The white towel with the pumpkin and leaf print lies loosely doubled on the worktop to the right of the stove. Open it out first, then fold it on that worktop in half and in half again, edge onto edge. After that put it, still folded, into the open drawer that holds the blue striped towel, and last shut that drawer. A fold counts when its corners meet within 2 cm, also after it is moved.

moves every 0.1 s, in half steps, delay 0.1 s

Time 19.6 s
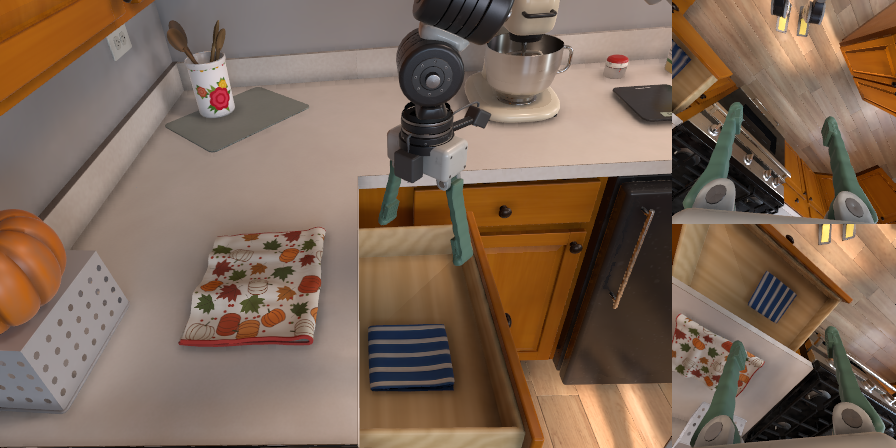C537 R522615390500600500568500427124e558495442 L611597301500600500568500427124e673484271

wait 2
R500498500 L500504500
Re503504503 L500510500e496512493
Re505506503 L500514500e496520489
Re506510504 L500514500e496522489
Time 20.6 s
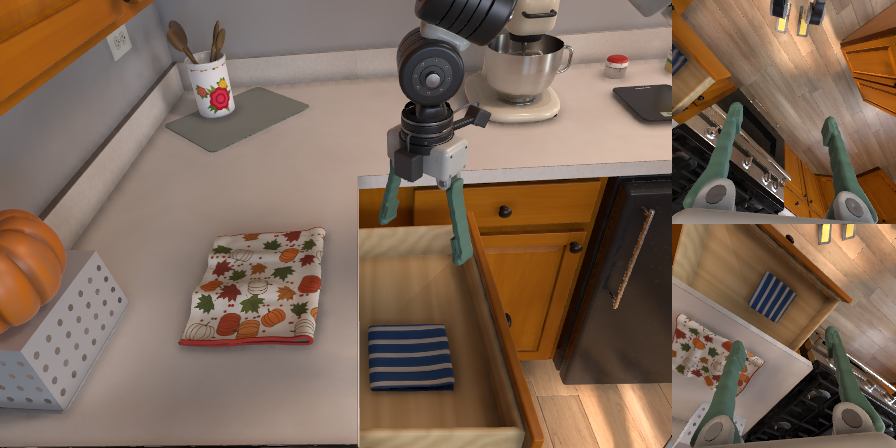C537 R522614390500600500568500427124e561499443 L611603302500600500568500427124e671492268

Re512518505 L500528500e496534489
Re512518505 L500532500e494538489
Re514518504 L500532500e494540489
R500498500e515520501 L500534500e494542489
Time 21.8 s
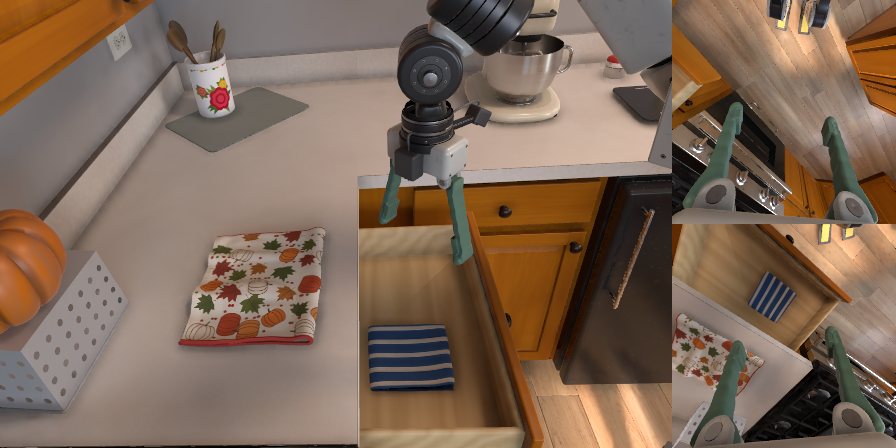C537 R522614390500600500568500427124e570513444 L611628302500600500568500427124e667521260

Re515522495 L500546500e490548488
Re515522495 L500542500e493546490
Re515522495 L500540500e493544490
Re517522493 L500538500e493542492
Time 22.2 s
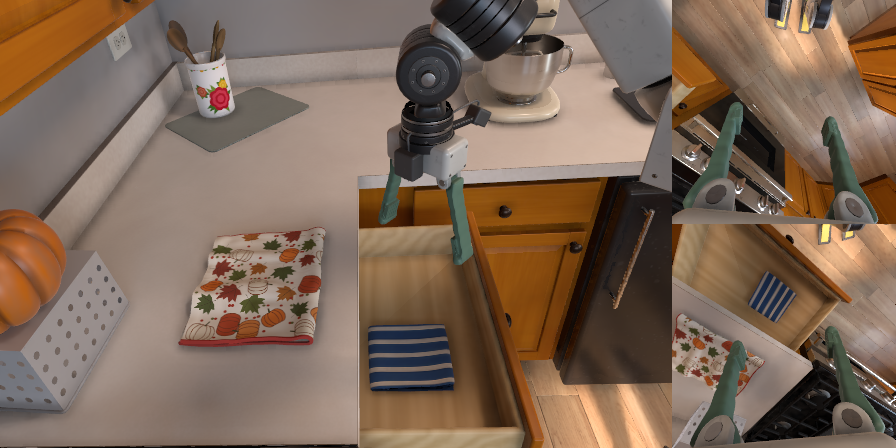C537 R522614390500600500568500427124e573518443 L611638302500600500568500427124e665531258

Re517522493 L500540500e493546490
Re516524491 L500540500e493546490
Re516524491 L500542500e492548488
R500502500e515524489 L499542498e492548488
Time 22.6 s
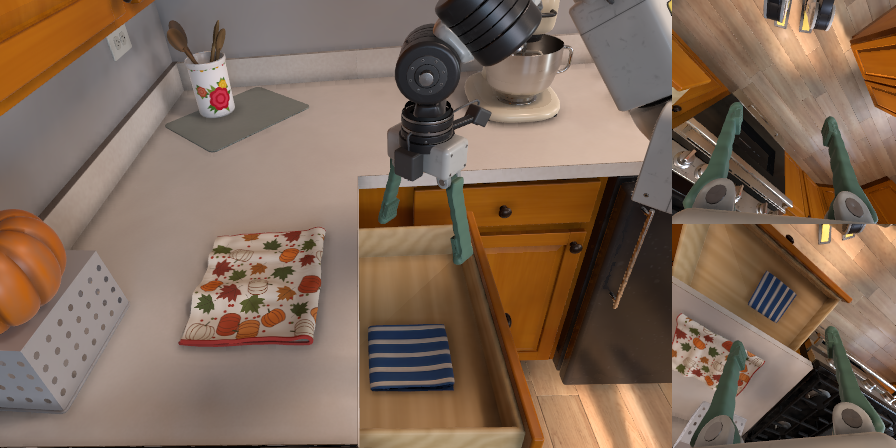C537 R522614390500600500568500427124e576521442 L611645302500600500568500427124e664538256

Re517522488 L500542500e490548488
Re517522486 L500538500e491546490
Re513526488 L500536500e493544490
Re509530489 L500534500e493544490
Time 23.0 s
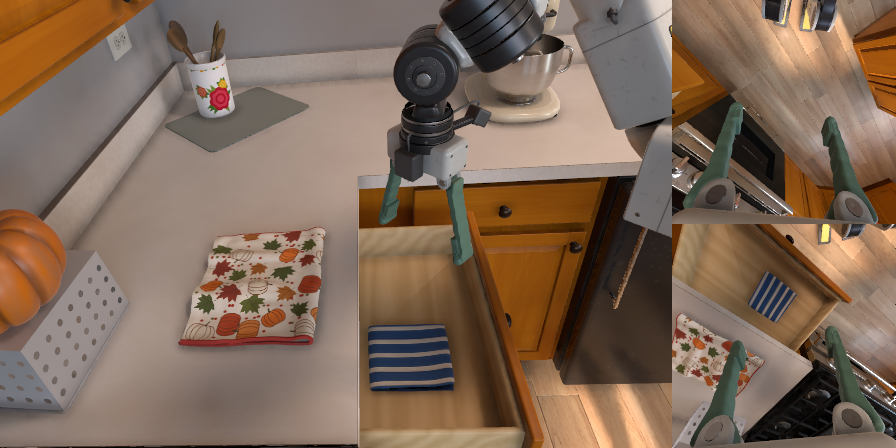C537 R522614390500600500568500427124e580528439 L611655301500600500568500427124e661551253

Re505532490 L500532500e494544489
R500502500e501530491 L500528500e493538492
Re498526492 L500526500e493534492
Re496522495 L499522503e493530492
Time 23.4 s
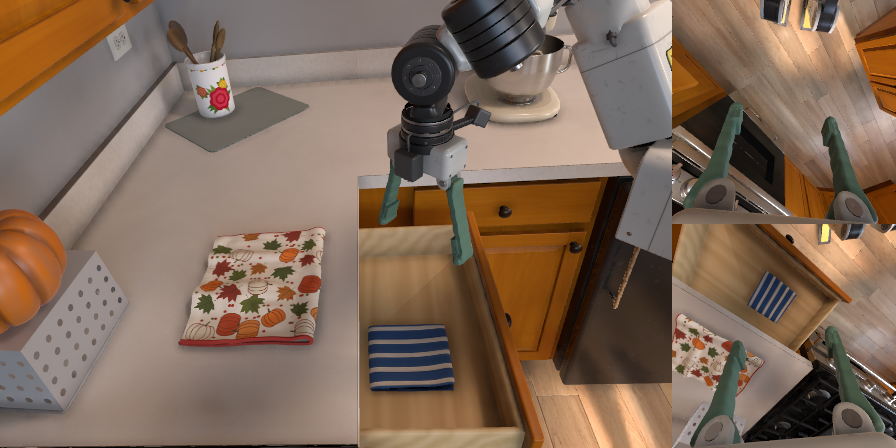C537 R522614390500600500568500427124e581534438 L611661301500600500568500427124e660559251

Re496520495 L500522500e493528492
Re496518495 L500518500e494526494
L500514500e494522494
R500502500 L500510500e494520494
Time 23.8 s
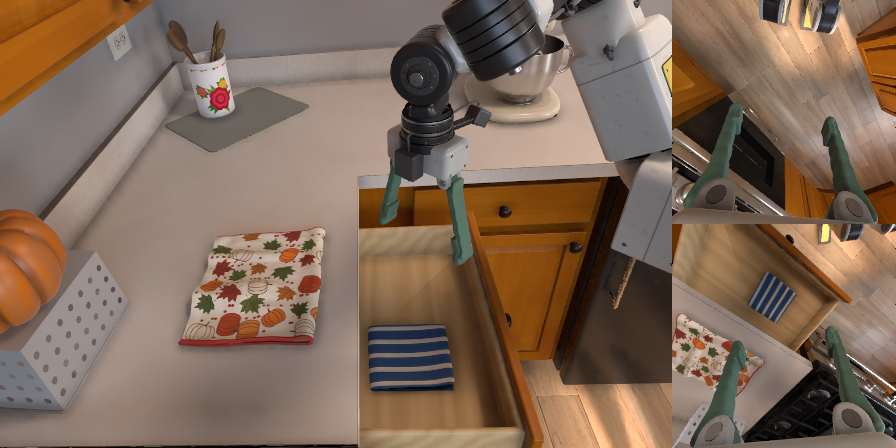C537 R522615390500600500568500427124e580538437 L611665301500600500568500427124e659565250

R500502500 L500508500e494516496
Le497510497
hold
hold
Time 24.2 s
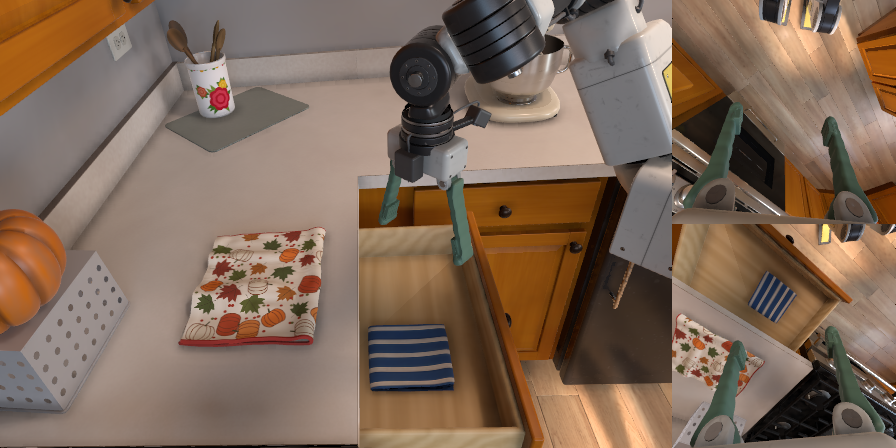C537 R522615390500600500568500427124e581539436 L611666301500600500568500427124e658567249

R478502511501494504480
R453504523502486508460
R426506536502480512460
R407506544503474516460
